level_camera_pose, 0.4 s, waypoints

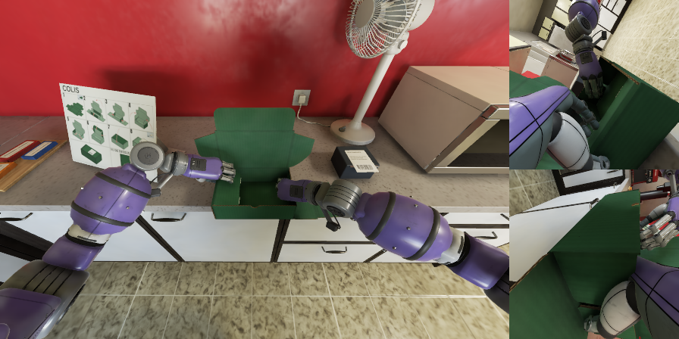R 113 478 367, 7 68 73, -100 2 8, 0, tips 12 33 125, 20 45 124, 4 48 123, -13 48 121. L -107 423 361, 25 87 42, -97 23 10, 38, tips 15 -21 124, 21 -76 126, 4 -72 125, -12 -72 122. Base. Head 0 46. Camera 1386, 0 72 69, 100 0 0
R528620342507568573400502508000t500500500i500500500m500500500r500500500 L473606340525587542403523510038t500500500i500500500m500500500r500500500 B500500500 E500500

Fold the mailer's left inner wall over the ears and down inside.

R529623342507568573400502508000t504519494i501494498m500499500r501498499 L474614341503588547400503501018t501490499i500505499m500502500r500505500
